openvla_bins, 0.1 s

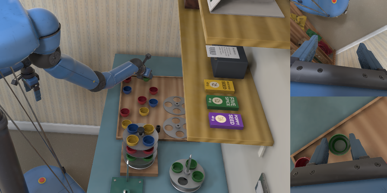R 8 -126 1956, 25 18 95, 90 30 -30, 49. L -603 -15 1781, -4 75 66, -70 -49 52, 94. Base. Camera 2085, 5 -76 -65

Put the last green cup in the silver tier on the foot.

132 129 111 128 128 128 113 128 128 128 128 128 128 255 128 128 128
